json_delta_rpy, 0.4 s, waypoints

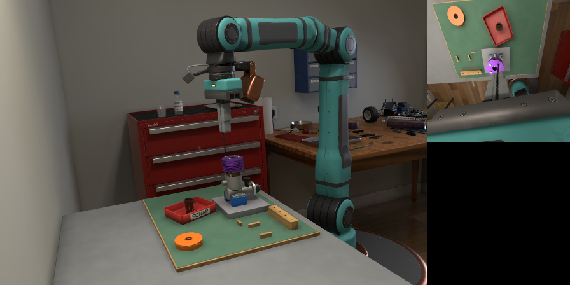R 517 219 224, 0 0 -100, 20 -98 0, 2. Camera 803 1072 372, -28 -94 -20, -95 30 -8

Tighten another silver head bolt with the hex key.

{"arm": {"position": {"x": 1.1, "y": 1.2, "z": -4.1}, "rotation": {"roll": 0.1, "pitch": 0.0, "yaw": -5.6}, "grip": 0.00}}
